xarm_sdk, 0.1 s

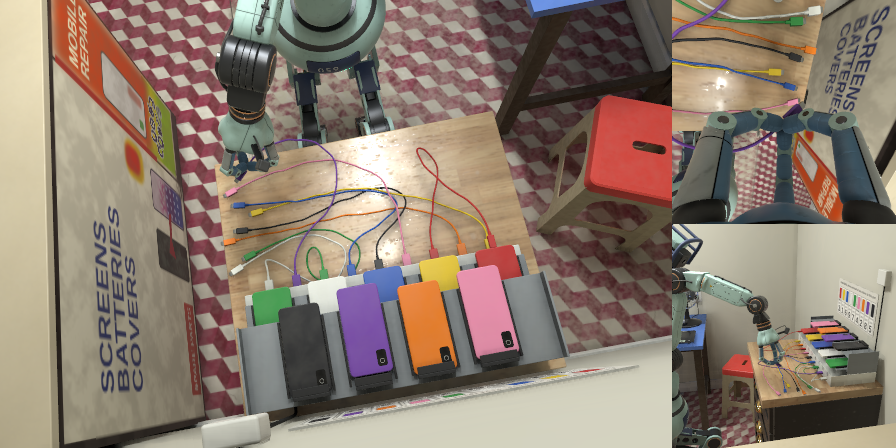R 445 -213 111, 24 -27 -93, -34 -92 18, 0, tips 0 -10 132, 6 3 130, -7 5 132. Base. Camera 867 -41 1054, -28 -2 -96, 17 98 -7
arm.set_servo_cartesian([445.2, -212.9, 110.6, 169.1, -18.2, -16.5])
arm.set_gripper_position(3)
arm.move_thumb(0.0, -9.5, 132.0)
arm.move_index(6.1, 2.8, 130.2)
arm.move_middle(-7.0, 4.6, 132.4)
base.move(0.0, 0.0, 0.0)

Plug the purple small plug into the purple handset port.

arm.set_servo_cartesian([469.1, -184.0, 140.8, 167.6, -19.4, -8.4])
arm.move_thumb(0.0, -5.3, 129.0)
arm.move_index(1.6, 1.2, 127.6)
arm.move_middle(0.4, 0.1, 126.9)
base.move(0.1, 0.0, 0.0)
